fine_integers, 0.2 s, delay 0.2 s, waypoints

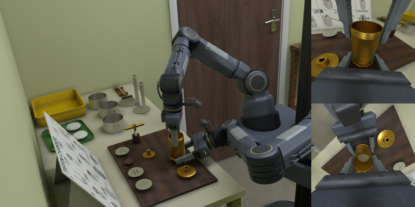R 485 -97 104, 0 0 -100, 56 83 0, 57. L 483 -96 30, 84 -39 -39, -42 -91 0, 67. Base. Camera 933 917 786, -32 -84 -43, -91 40 -10
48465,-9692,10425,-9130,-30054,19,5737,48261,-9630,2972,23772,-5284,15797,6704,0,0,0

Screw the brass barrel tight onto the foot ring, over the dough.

48476,-9686,10483,-21275,-23102,28,4723,48284,-9615,2696,23828,-5277,15663,5600,-17,50,0
